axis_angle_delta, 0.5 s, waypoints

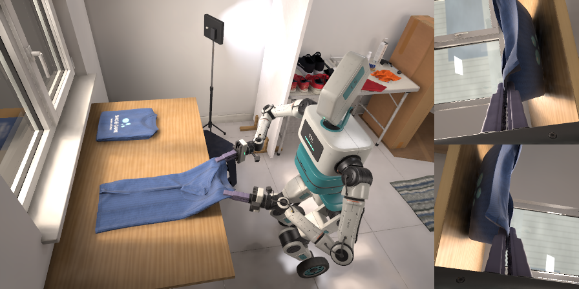R 554 -111 875, 93 37 0, 0 0 100, 5. L 554 102 877, 93 -38 0, -1 0 -100, 4. Base. Camera 791 898 1951, -16 -72 -68, -98 18 5

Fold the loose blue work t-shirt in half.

right position: -0.1 -0.1 2.2; rotation: 0.00 1.00 -0.04 8.2; gripper: 0.0
left position: -0.1 0.2 2.1; rotation: 0.03 1.00 -0.02 8.3; gripper: 0.0
